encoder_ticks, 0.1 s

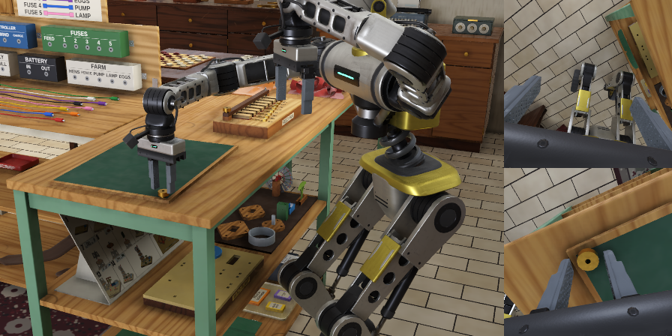R joints 81 11 -81 57 -102 91 11, 561 -68 797, 0 0 -100, 56 -83 0, 39. L joints 125 46 -89 114 123 -103 72, 333 161 1040, 0 0 -100, 0 -100 0, 110. Torso joints 292. Base. Camera 906 1311 1371, -36 -86 -35, -92 38 1
2971,2170,1129,2691,893,3087,2169,39,3465,2566,1040,3341,3451,873,2872,110,292,0,0,2048

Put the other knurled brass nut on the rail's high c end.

2958,2168,1124,2687,887,3074,2167,39,3465,2566,1040,3342,3451,873,2872,110,292,0,0,2048
